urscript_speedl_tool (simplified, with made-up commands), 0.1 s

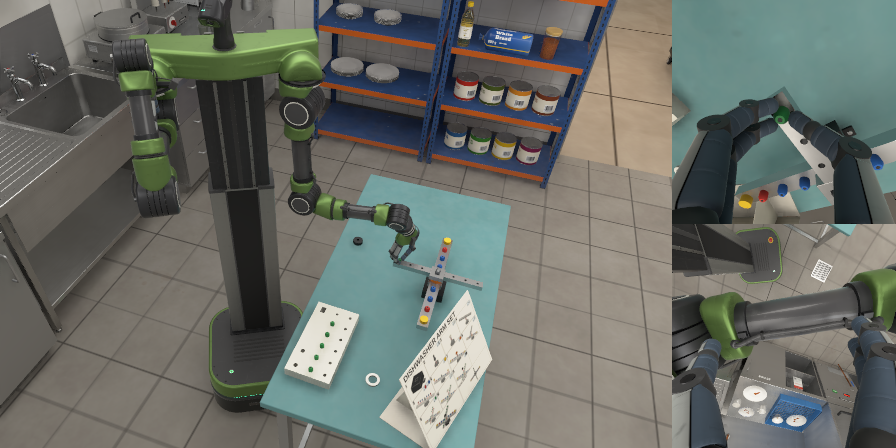R -469 792 1252, 0 100 0, 16 0 -99, 126, tips 0 -75 146, 12 74 147, -12 74 147. L 288 1468 1411, -12 99 -5, 86 13 50, 10, tips 0 13 144, 12 -14 147, -12 -13 147. Base. Camera 2451, 2 68 74, 100 -3 0

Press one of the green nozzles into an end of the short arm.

right: speedl(in_tool([0.000, 0.000, 0.000, 0.00, 0.00, 0.00]), a=5)
right: rq_move(0)
right: set_thumb([0.000, 0.000, 0.000])
right: set_index([0.000, 0.000, 0.000])
right: set_middle([0.000, 0.000, 0.000])
left: speedl(in_tool([-0.016, -0.069, -0.056, 0.00, 0.00, 0.00]), a=5)
left: rq_move(209)
left: set_thumb([0.000, 0.032, 0.001])
left: set_index([0.000, -0.014, -0.009])
left: set_middle([0.000, -0.009, -0.010])
set_base([0.000, 0.000, 0.00])
